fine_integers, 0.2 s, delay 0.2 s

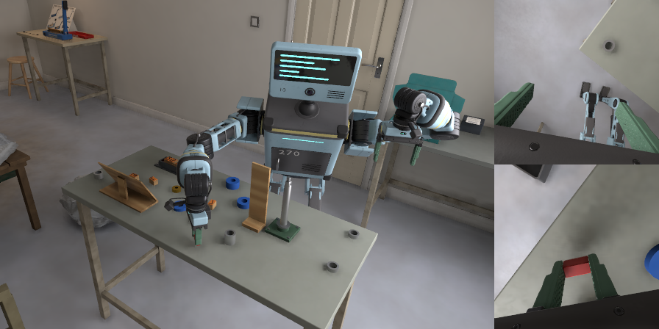R 689 -321 37, 0 -1 -100, -88 -48 1, 32. L 448 302 287, 0 1 -100, 0 -100 -1, 110. Base. Camera 1619 -45 858, -87 -11 -49, -15 99 5
68948,-32104,3662,26926,-15966,83,3224,44774,30220,28699,-31353,22,59,11000,0,0,0

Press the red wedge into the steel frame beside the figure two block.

66406,-33638,10181,26229,-17126,34,2184,44729,30251,28720,-31355,22,54,11000,-1,0,0
